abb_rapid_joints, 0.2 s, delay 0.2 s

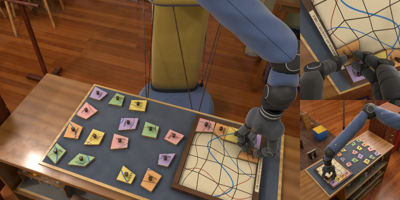R joints 104 -3 -129 78 -53 21 -47, 821 150 851, 0 0 -100, -76 -65 0, 11, tips 0 -18 176, 15 17 178, -15 15 177. Torso joints 706. Base. Camera 1330 -193 1646, -68 1 -74, 1 100 0
MoveAbsJ [104.5,-3.3,-128.7,78.4,-53.3,21.4,-46.8], vmax, fine, tool0;
g_MoveTo 11.4;
Set_thumb [0.0,-18.0,176.2];
Set_index [15.2,17.2,178.4];
Set_middle [-15.2,14.6,177.4];
Set_torso [706.0];
Set_base [0.0,0.0,0.0];

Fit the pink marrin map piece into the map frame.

MoveAbsJ [104.8,-3.3,-128.5,78.6,-53.5,21.6,-46.8], vmax, fine, tool0;
g_MoveTo 16.7;
Set_thumb [0.0,-19.8,176.2];
Set_index [15.2,19.6,178.5];
Set_middle [-15.2,18.8,178.4];
